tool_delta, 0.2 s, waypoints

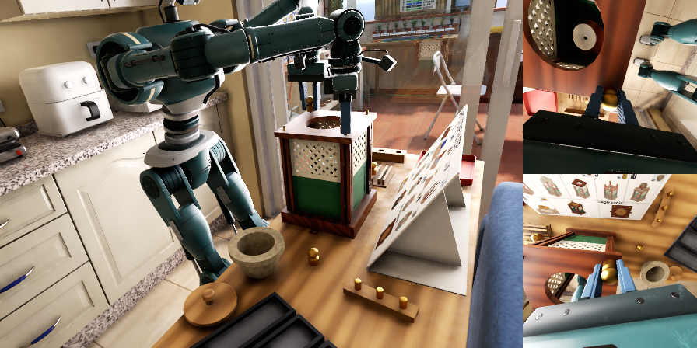R 162 249 728, 0 100 0, -24 0 -97, 26. L 112 251 948, 0 100 1, -82 0 57, 26. Base. Camera 536, -5 43 90, 99 12 0

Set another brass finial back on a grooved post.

R500500502500500534474 L500500502500500534474 B500500500
